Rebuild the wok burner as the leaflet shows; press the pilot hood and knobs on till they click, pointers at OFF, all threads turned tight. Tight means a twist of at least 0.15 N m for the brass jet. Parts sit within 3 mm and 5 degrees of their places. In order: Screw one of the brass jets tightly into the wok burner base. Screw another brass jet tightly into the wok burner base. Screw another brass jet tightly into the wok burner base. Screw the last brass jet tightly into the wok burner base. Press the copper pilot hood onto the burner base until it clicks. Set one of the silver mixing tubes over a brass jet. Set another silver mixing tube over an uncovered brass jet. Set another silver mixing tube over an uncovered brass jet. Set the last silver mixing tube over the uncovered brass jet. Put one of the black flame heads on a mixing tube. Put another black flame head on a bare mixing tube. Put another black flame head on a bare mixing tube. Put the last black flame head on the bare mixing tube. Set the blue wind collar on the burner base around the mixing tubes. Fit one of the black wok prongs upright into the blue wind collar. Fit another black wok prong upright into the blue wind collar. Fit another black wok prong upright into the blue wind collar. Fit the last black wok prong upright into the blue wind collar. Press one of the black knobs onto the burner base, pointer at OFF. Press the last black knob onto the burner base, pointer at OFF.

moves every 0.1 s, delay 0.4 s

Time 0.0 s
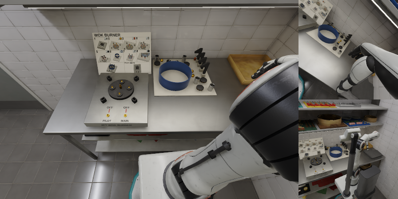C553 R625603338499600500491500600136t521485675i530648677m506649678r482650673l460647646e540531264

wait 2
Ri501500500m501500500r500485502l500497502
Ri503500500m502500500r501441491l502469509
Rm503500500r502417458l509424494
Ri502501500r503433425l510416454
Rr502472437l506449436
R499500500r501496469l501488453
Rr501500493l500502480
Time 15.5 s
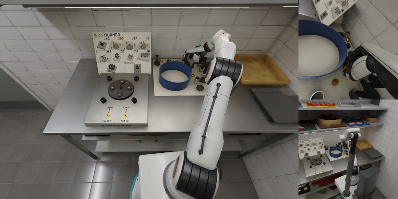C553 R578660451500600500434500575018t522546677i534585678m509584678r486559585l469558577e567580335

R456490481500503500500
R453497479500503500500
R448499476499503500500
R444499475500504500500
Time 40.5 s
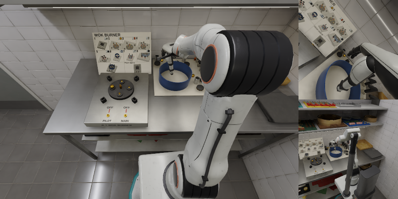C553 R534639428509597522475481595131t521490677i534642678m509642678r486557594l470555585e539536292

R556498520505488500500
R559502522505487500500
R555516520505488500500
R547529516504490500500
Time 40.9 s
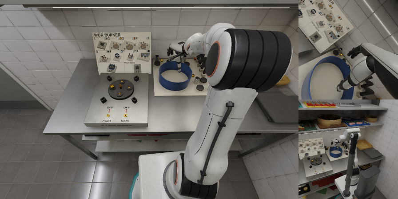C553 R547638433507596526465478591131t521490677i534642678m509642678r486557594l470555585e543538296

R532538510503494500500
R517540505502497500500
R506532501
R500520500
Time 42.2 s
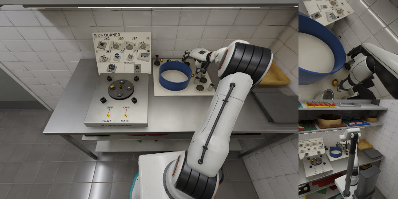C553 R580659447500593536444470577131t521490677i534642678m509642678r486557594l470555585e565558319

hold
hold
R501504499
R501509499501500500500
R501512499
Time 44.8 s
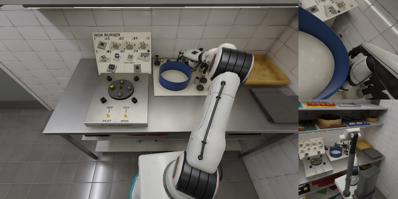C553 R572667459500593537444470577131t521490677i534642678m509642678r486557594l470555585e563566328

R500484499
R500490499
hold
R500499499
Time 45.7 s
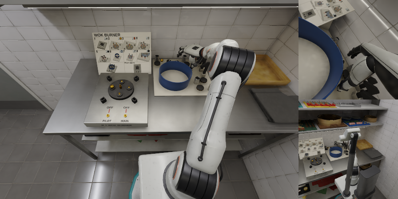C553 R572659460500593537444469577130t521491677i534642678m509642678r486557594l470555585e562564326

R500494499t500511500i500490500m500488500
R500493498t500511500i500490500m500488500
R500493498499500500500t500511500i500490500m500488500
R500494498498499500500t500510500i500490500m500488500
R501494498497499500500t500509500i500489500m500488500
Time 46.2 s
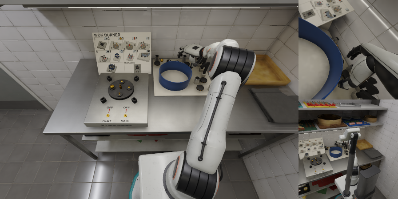C553 R572658460500593537444469577106t521503677i534631678m509630678r486557594l470555585e562564326

R502496497496499500500t500509500i500489500m500488500
R503498497496499500500t500509500i500488500m500488500
R503501497496499500500t500509500i500487500m500489500
R503501497495499500500t500510500i500493500m500494500
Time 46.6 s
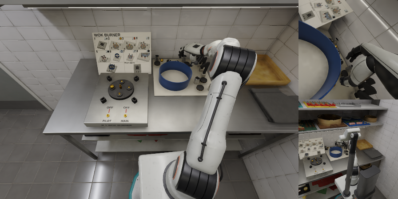C553 R572656459499593536443470577078t521517677i534618678m509614678r486557594l470555585e562563325

R503501496495498500500t500509500i500493500m500497500
R503502496495498500500t500506499i499494499m500495499r500500499l500500499
R503503496494499500500t500501500i500497500m500499500r499500500
R503502496494499500500t500503499i500498499m500499499
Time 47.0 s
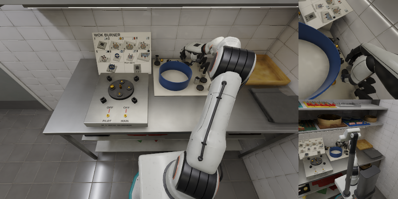C553 R573655458499595530442475578050t521529677i534602679m509599678r486557594l470555585e563564326

R503502496494498499500t500501500i500501500m500502500
R504503496494498499500i500501500
R503502496495498500500r501500500
R503502496495498500500
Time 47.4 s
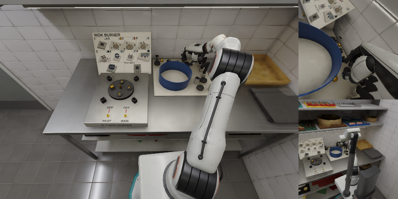C553 R575657456498598522440482578035t522537676i533594678m509593678r486557594l470555584e564567328

R503502496495498499500
R503502496495498499500l500500501
R502502497495498500500
R503503497495499500500
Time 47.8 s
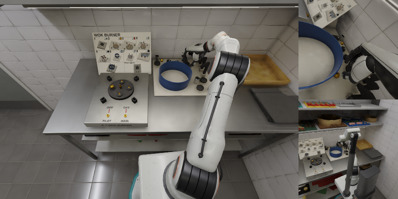C553 R576659455498599513438489578036t522538676i533595678m509595678r486557594l470555584e565571331

R502504497496499499500
R502505497497499499500
R501505498498499500500
R500506498498499500500
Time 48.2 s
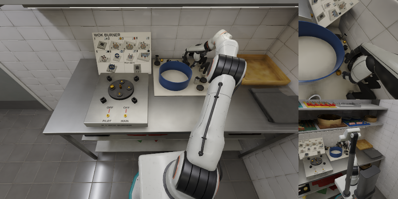C553 R578660453499600506435495576036t522538676i533595678m509595678r486557594l470555585e566576334

R500505498
R500503499
R500502499
R499501499
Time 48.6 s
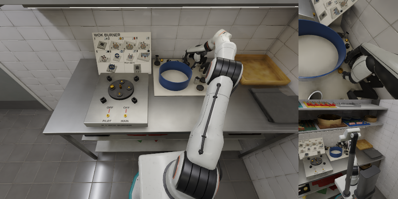C553 R579662452499600500434499575036t521538676i533595678m509595678r486557594l470555585e567580336

hold
hold
R500499499
hold
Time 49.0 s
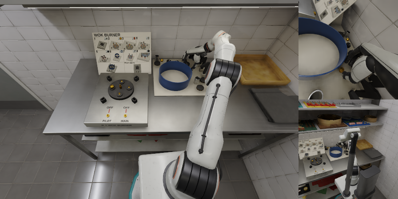C553 R579664452499600499434500575036t521538676i533595678m509595678r486557594l470555585e568582336

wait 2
R498503496
R497508494
R498511495
R499513497
R499513498
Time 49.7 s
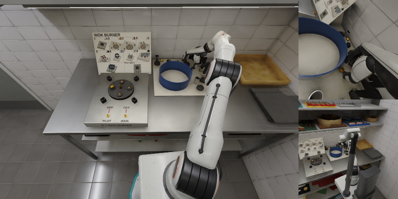C553 R579665452499600500434500575036t521538676i533595678m509595678r486557594l470555585e568582336

R499511499
R500505500
R500501499
hold
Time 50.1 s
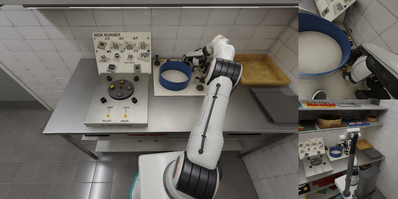C553 R578671450499600499434500575036t521538676i533595678m509595678r486557594l470555585e567581336

hold
Rt499504500i500495500m500496500
hold
Rt500504500i500495500m500495500
Rt500504500i500495500m500496500
Rt500504500i500495500m500496500
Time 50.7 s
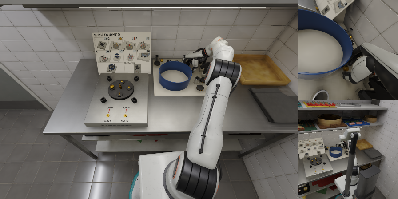C553 R578672450499600500434500575036t522538676i533595678m509595678r486557594l470555585e568582336

Rt500505500i500495500m500495500
Rt500505500i500495500m500495500
Rt500506500i500495500m500495500
Rt500501500i500499500m500495500
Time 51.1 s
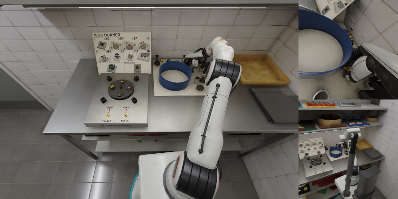C553 R578672450500600499434500575025t522542677i534588678m509589678r486557594l470555585e568582336

Rt500504498i500498499m500499499l500500499
Rt500507498i499497499r500501497l501501497
Rr500500496l501501496
Rm500498499r500500496l501501496
Rr499500496l500500497
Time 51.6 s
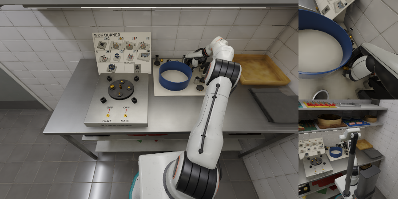C553 R578672450500600499434500575018t522544678i534583679m509583678r486557594l470555585e568582336

Rr499501496l500500497
hold
hold
R500494499t501506499r500501498l500501499
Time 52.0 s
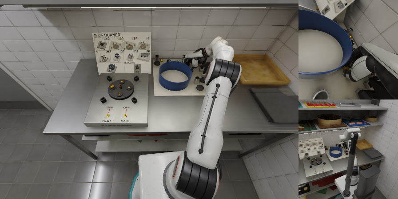C553 R578672450500600499434500575018t521544677i534583678m509584678r486557590l470557581e568582336

R500484499
R500467499
R498452499
R494442497500499500500
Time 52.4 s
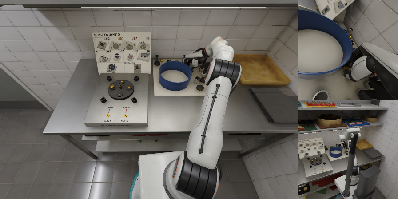C553 R578672450500600499434500575018t521544677i534583678m509584678r486558586l470557578e568582336

R486442494499497500500
R469454488499494500500
R453469482500490500500
R443486478499488500500
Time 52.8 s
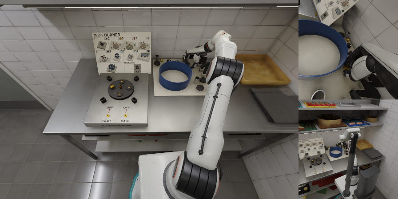C553 R578660450499600500434500575018t521545677i534583679m509584678r486558585l469558577e567578334

R439495477499487500500
R439501477499487500500
R440501476499487501500
R439501476499487501500
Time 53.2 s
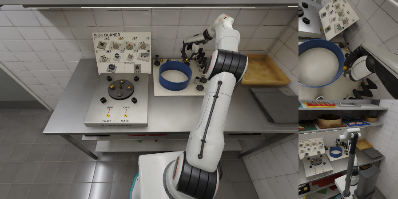C553 R566641446500600500428500569018t521545677i534583679m509584678r486558585l469558577e561567329

R439501477499488501500
R438501476499487501500
R440501477499487501500
R440501477499488501500
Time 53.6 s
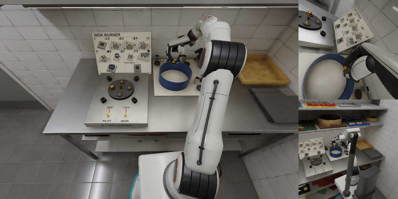C553 R540640436500600500416500554018t521545677i534583679m509584678r486558585l469558577e550557323

R440501477499488501500
R439501476500487501500
R441501477500487501500
R440501477499488501500
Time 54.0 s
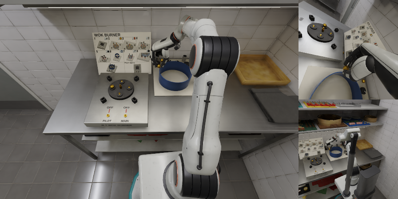C553 R514641427500600500407500537018t521545677i534583679m509584678r486558585l469558577e541552319

R440501477499488501500
R441501477500487501500
R444501478500488501500
R455506482500491501500
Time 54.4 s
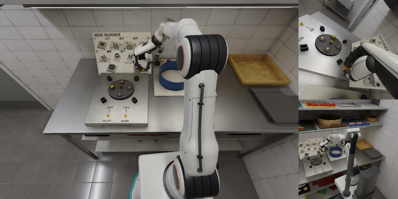C553 R488642417501600500402501519018t521545677i534583679m509584678r486558585l469558577e532550317

R469511488500493501500
R486514494
R497513498
R502508499
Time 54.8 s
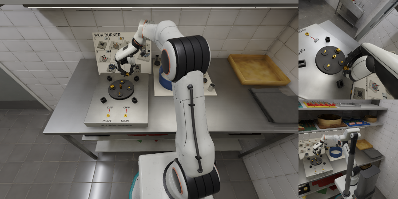C553 R463643407501600500400501500018t521545677i534583679m509584678r486558585l469558577e523551317

hold
hold
R501498500500500501500
hold
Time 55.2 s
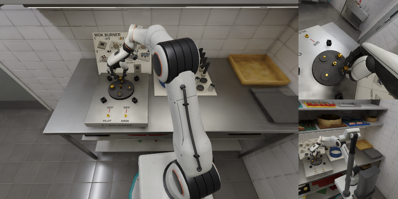C553 R454648404501600499400501494018t521545677i534583679m509584678r486558585l469558577e519554318

R502499499
R503500499
R505501500499500501500
R504502500
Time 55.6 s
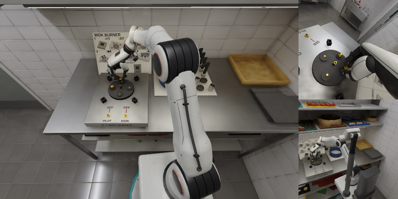C553 R454649404500600499400500494018t521545677i534583679m509584678r486558585l469558577e519554319

R502502499
R501503498
R501503499
R501502499
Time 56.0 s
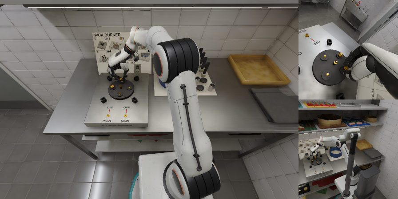C553 R455650404499600499400499494018t521545677i534583679m509584678r486558585l469558577e519554319

hold
hold
Rt501503499i500498499m500499500
Rt500501500i500501500m500499500
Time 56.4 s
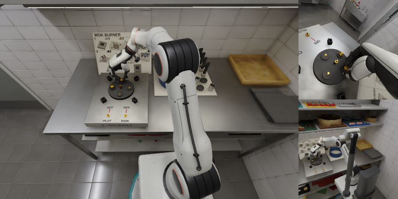C553 R455651404499600498400499494018t521545677i534583679m509584677r486558585l469558577e519555320

Rt500499500m500501500
Rt500498500i500502500m500502500
Rt500498500i500502500m500503500
Rt500498500i500503500m500503500
Rr500500501
Rt500502500i500503500r500500503l501499503
R500499494m500501500l501498504
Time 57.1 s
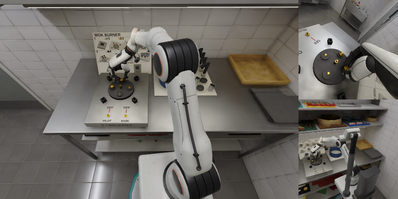C553 R455651404499600498400499494021t521542677i534585678m509585678r486558585l469558577e519555320

R498500486501500500500r500500503l501498505
R499500480t500502499r500500503
R504499479r500500503l500500502
R510499488r500500503l500500502
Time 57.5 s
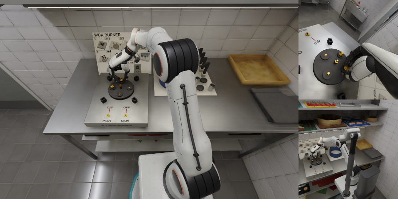C553 R455652404499600498400499494025t521542677i534588678m509588678r486558587l469557579e519555320

R513499504500500500500
R510500522r500499502
R504500540
R496500542
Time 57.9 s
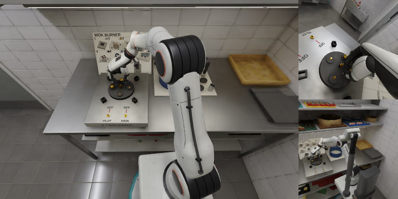C553 R455652397499600499400499494023t521544676i534589678m509588678r486558591l469555583e520550314

R486500526i499497499m500494498
R484499497i499494498m500499500
R491498468
R502498456i501500500
